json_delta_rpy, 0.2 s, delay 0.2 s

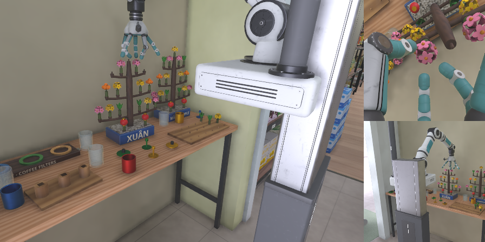R 672 -49 392, 0 0 -100, 100 -2 0, 44, tips 0 -30 146, 107 -35 134, 17 25 146, -18 24 146, -105 -34 135. Base. Camera -183 727 500, 56 -75 -34, -79 -61 5

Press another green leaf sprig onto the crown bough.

{"arm": {"position": {"x": -21.9, "y": -39.0, "z": -17.0}, "rotation": {"roll": -0.1, "pitch": -0.1, "yaw": -0.8}}}
